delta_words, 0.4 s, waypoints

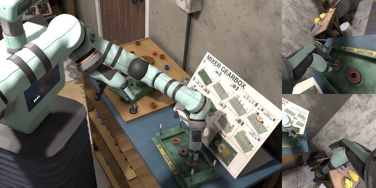R -63 536 589, 0 100 0, 93 0 -37, 81, tips 13 -10 103, 18 89 104, 3 90 105. L 185 953 746, 0 100 0, 4 0 100, 6, tips 12 -26 105, 20 -42 106, 5 -47 105. Base. Camera 1848, 0 65 76, 100 0 0

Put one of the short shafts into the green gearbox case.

R right 0 tipaway 0 L left 4 up 40 away 8 tipaway 0 open 20t501509500i500484501m500489500
